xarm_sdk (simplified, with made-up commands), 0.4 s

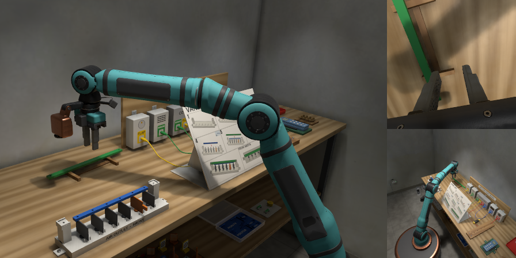R 759 490 125, -1 0 -100, -99 -15 1, 34. Base. Camera -306 1039 649, 67 -65 -36, -67 -74 6
arm.set_servo_cartesian([759.5, 489.8, 124.8, 179.5, 0.2, -81.5])
arm.set_gripper_position(263)
base.move(0.0, 0.0, 0.0)

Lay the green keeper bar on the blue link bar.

arm.set_servo_cartesian([833.7, 468.2, 86.6, 179.9, 0.2, -80.5])
base.move(0.0, -0.1, 0.0)
